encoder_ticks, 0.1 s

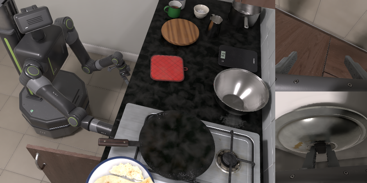R joints 61 26 35 16 -55 6, 833 -422 518, 68 -16 -72, 22 97 0, 22. L joints 26 -7 108 -5 -108 25, 565 151 452, 42 -5 -91, -29 94 -19, 110. Torso joints 266. Camera 886 -1012 1940, -13 58 -80, 97 26 3
2737,2349,2451,2229,1425,2116,22,2346,1973,3272,1989,823,2330,110,266

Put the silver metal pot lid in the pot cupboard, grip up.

2752,2345,2394,2231,1470,2105,13,2346,1973,3272,1990,823,2330,110,266
